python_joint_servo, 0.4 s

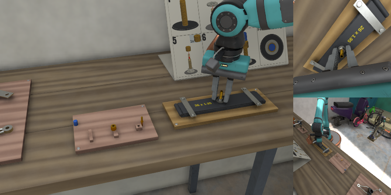R joints -20 -4 114 0 70 81, 561 186 44, 0 0 -100, 87 49 -1, 21. Camera 151 756 504, 65 -50 -57, -61 -79 -1
arm.servo_j([-0.357, -0.072, 1.996, -0.002, 1.220, 1.415])
arm.gripper.move(0.021)

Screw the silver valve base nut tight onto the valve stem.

arm.servo_j([-0.355, -0.072, 1.996, 0.001, 1.220, 0.393])
